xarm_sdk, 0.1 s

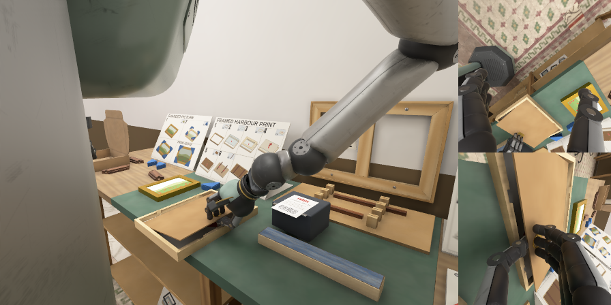R 429 -193 52, 59 40 -70, 57 41 71, 2, tips 0 -14 147, 23 6 145, 0 6 145, -23 6 145. L 548 185 191, 1 2 -100, 99 -15 1, 126, tips 0 84 140, 23 -82 142, 0 -83 142, -23 -82 142. Base. Camera -145 -124 368, 96 -17 -24, -18 -98 -2
right.set_servo_cartesian([428.8, -192.9, 51.8, 134.4, 1.0, 124.7])
right.set_gripper_position(16)
right.move_thumb(0.0, -14.1, 146.9)
right.move_index(23.0, 6.1, 144.6)
right.move_middle(0.0, 6.0, 145.0)
right.move_ring(-23.0, 5.8, 145.3)
left.set_servo_cartesian([548.4, 185.2, 191.2, 179.4, -1.0, 81.2])
left.set_gripper_position(850)
left.move_thumb(0.0, 84.1, 140.4)
left.move_index(23.0, -82.4, 142.1)
left.move_middle(0.0, -82.5, 142.1)
left.move_ring(-23.0, -82.4, 141.8)
base.move(0.0, 0.0, 0.0)

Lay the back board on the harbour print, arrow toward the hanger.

right.set_servo_cartesian([427.4, -193.2, 50.7, 142.2, 1.0, 124.8])
right.set_gripper_position(2)
right.move_thumb(0.0, -11.4, 145.6)
right.move_index(23.0, 6.3, 144.6)
right.move_middle(0.0, 6.3, 144.9)
right.move_ring(-23.0, 6.3, 145.2)
left.set_servo_cartesian([548.5, 185.2, 191.1, 179.4, -1.0, 81.2])
left.move_thumb(0.0, 83.4, 140.2)
left.move_index(23.0, -81.6, 142.3)
left.move_ring(-23.0, -82.5, 141.7)
